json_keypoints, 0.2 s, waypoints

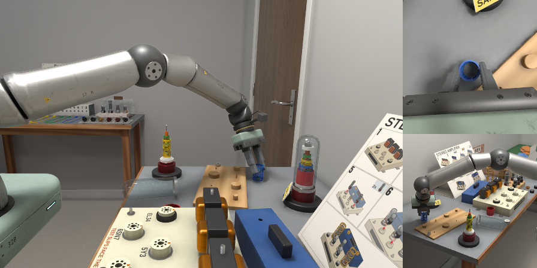R 680 335 843, 30 -36 -88, -77 -64 0, 33. Camera 458 -465 1125, 5 98 -21, 100 -4 2
{"arm": {"points": [643.9, 378.1, 949.3, 700.6, 351.8, 843.4, 659.9, 317.7, 843.4]}}

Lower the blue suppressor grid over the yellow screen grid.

{"arm": {"points": [631.2, 381.5, 976.3, 685.4, 352.1, 870.4, 646.4, 321.7, 870.4]}}
